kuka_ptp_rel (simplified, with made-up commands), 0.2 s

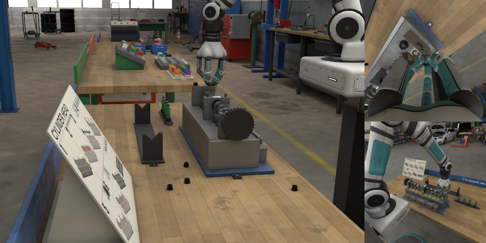R joints 30 20 119 0 41 160, 452 -229 189, 0 0 -100, -99 17 0, 10, tips 0 -11 146, 8 -6 145, 14 3 146, 0 13 145, -11 -4 146. Torso joints 733. Base. Camera 825 1316 466, -16 -95 -26, -99 17 1

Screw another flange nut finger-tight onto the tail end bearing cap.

PTP_REL {A1 -0.09, A2 -0.12, A3 0.16, A4 0.00, A5 -0.05, A6 0.09}
GRIP(0.0)
SET_thumb({thumb_x 1.0, thumb_y -2.1, thumb_z 1.6})
SET_index({index_x 2.9, index_y -2.2, index_z 2.4})
SET_middle({middle_x 3.2, middle_y 0.5, middle_z 2.5})
SET_ring({ring_x 1.0, ring_y 3.5, ring_z 1.7})
SET_little({little_x -3.5, little_y 1.5, little_z 2.6})
